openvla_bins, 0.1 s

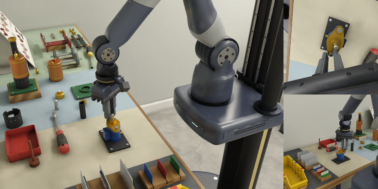R -103 62 997, 1 85 52, -52 45 -73, 16. Base. Camera 1519, 0 -85 -52

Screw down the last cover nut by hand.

128 128 128 128 128 128 0 128 128 128
